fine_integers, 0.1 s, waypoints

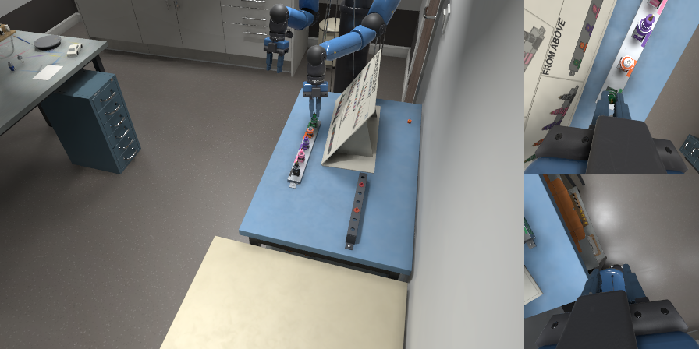R 398 -280 188, 24 -5 -97, -20 -98 0, 40. L 589 -58 126, 29 8 -95, 25 -97 0, 14. Base. Camera 1853 163 1067, -66 -24 -71, -30 95 -4
39817,-27994,18801,30755,-3115,3861,4010,58904,-5848,12591,-30385,-3923,-4658,1363,0,0,0

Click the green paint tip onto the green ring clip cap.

39815,-28003,18788,30757,-3115,3850,4010,59002,-5808,12521,-30791,-3982,-2840,53,-7,-46,-5
